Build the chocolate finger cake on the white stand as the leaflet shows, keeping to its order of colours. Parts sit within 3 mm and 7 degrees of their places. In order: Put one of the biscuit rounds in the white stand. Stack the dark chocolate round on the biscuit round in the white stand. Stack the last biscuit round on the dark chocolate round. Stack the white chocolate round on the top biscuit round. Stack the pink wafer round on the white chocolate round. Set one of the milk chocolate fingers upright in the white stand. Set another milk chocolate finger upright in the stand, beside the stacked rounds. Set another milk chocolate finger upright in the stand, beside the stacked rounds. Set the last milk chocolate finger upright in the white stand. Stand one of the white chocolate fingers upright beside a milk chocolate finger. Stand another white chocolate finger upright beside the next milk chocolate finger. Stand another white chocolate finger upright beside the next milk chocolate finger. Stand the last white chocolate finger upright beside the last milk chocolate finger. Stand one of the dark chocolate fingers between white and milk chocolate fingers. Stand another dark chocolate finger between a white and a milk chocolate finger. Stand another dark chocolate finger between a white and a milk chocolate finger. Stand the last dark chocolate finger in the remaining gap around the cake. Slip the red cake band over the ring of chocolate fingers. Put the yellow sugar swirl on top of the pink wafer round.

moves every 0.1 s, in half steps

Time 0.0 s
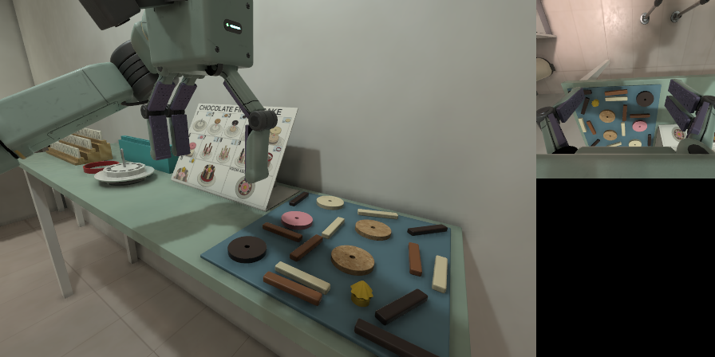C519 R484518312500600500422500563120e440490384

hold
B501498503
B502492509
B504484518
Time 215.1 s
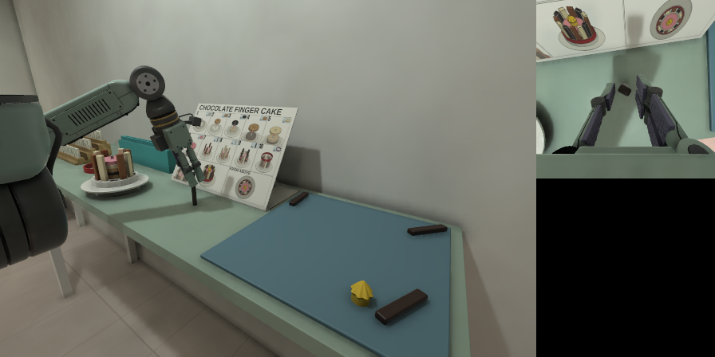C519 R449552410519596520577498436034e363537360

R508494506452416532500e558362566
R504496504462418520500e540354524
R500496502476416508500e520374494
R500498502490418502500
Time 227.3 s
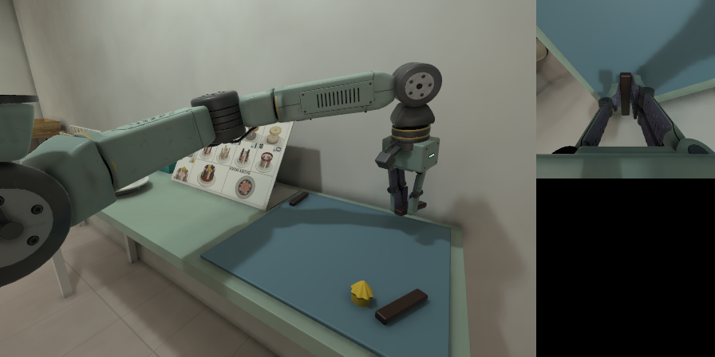C519 R572552372519598512445500584018e474509381

R400460495496416504500
R398482495492414506500
R398498499480414510500
R398502503462416514500e438498520
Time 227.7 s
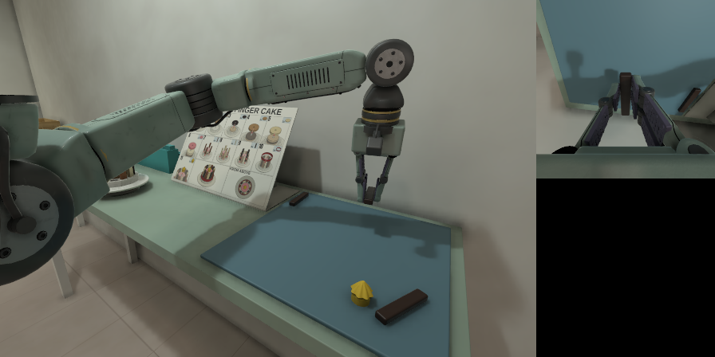C519 R551547371507599514407502538018e461504385

R396502507440416512500e408516529
R396502507426418504500e380546535
R390504507420416491500e336578533
R390506505422418480500
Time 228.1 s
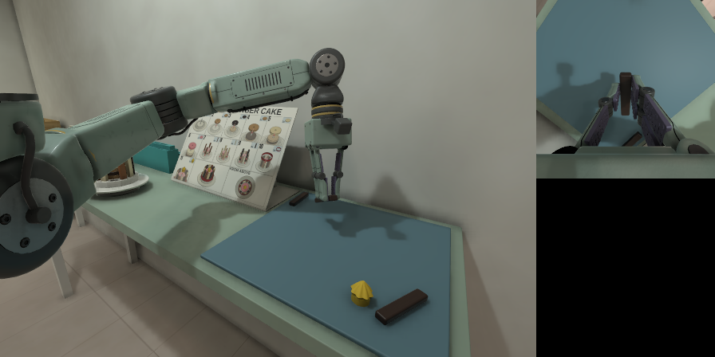C519 R533547372505597476401502485018e437512391

R388506503426418468500
R388506503430420460500
R396506499444428454500
R402506495454432450500
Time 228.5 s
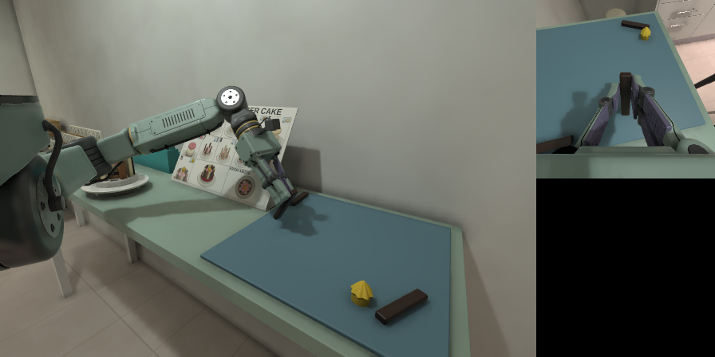C519 R510549373549570448426501432018e391541382

R412510493464436450500
R420518493470442452500
R434522492480452456500
R454520494488466468500
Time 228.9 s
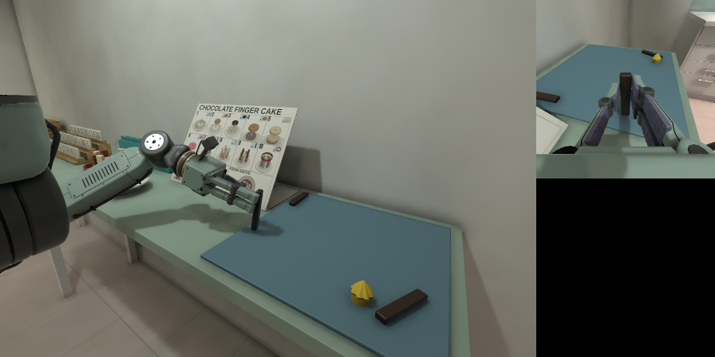C519 R492552372588534466464501407018e367573346

R472514496494478480500
R488508498
hold
hold
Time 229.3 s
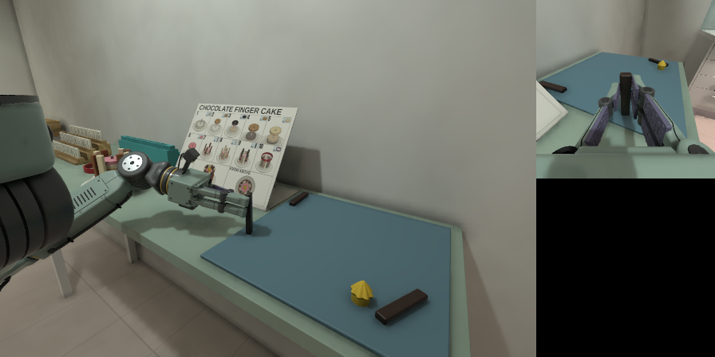C519 R487554371595520478477500403018e367582333

R500502500500500500516
hold
hold
hold
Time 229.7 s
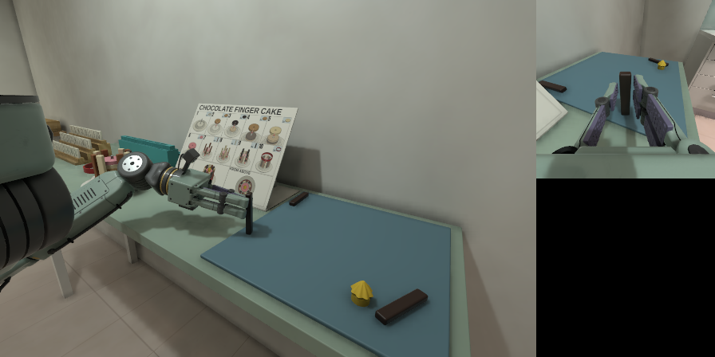C519 R487554371595520478477500403029e367582332

hold
hold
hold
R500500500500500504500
R500498500502500508500
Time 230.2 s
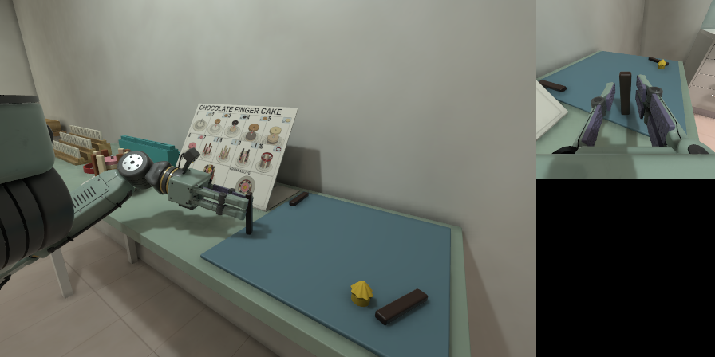C519 R487554371595521478477500403034e366581333

R500496500504500522500
R502494500508500536500
R504490498510498552500
R504488498512494562500
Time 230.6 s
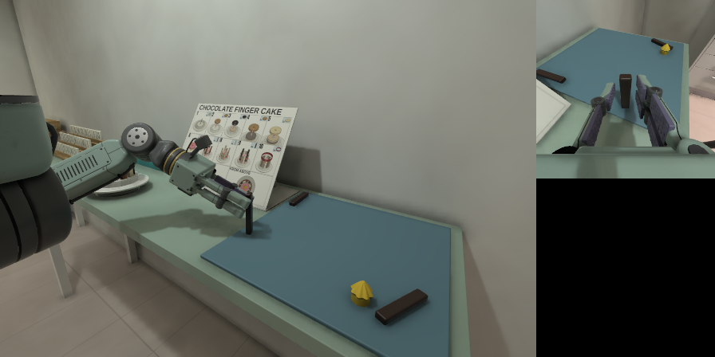C519 R487553371587545480477500403034e361563345

R506488496512484566500e507318596
R508490494510470568500e543346598
R510490494502452568500e575382606
R508492498496436566500e613406613
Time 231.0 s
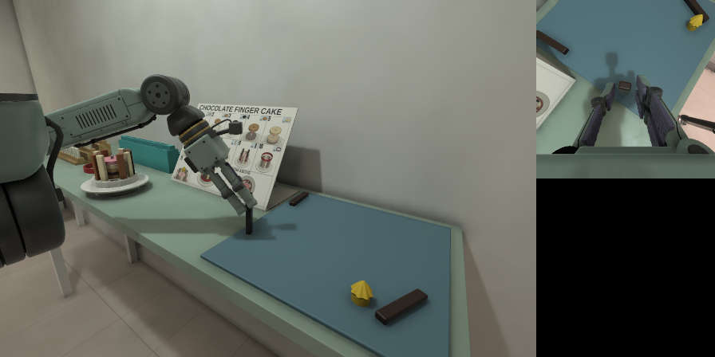C519 R489551370553585501503499400034e368531366

R510492498490426566500e637388605
R512494500482420564500e638360575
R510494502476416556500e620366541
R506494502474416540500
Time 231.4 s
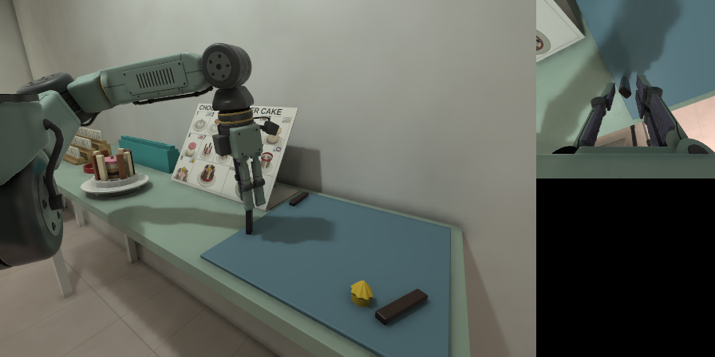C519 R491549370509599506558500418034e395505382

R502498502480416524500
R500500502488418510500
R500500500496426502500
R500500500498436500500e500498500
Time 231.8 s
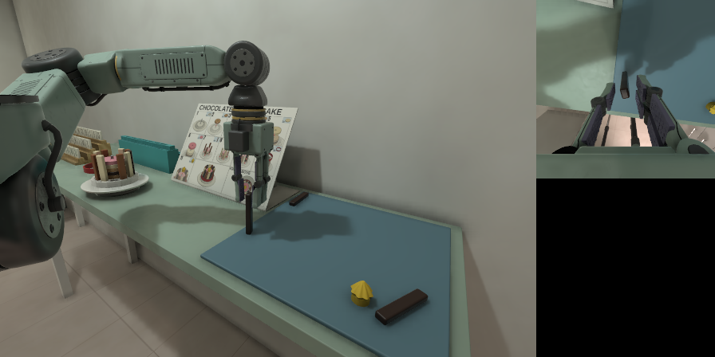C519 R491549370500600501592500461034e401494381

R500500500498454500500e502516508
R500502500500476500500
R500500500500490500500
hold
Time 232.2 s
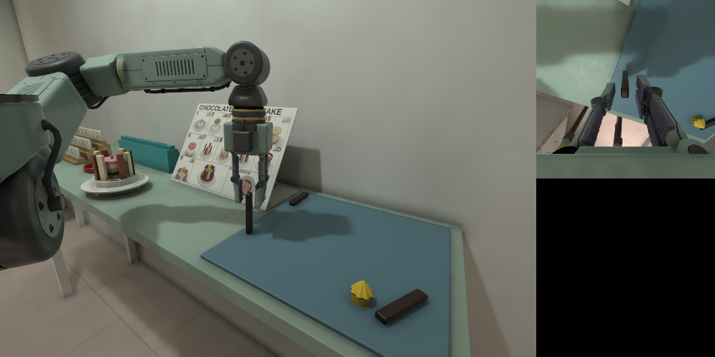C519 R491549370500600500597500477034e402496381

hold
R500500500500500500476
R500500500
hold
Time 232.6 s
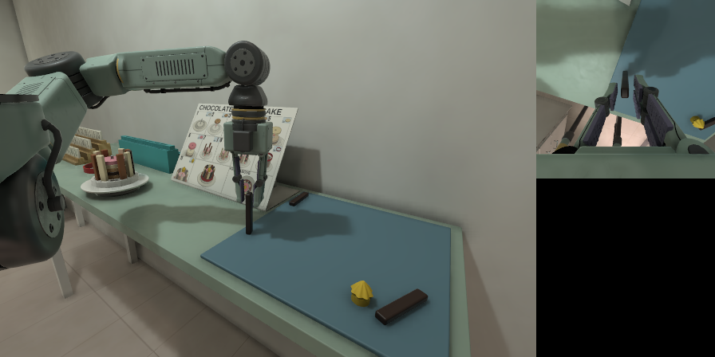C519 R491549370500600500597500478022e402496381

hold
hold
hold
R500500500500500500497
R500500500500500500497
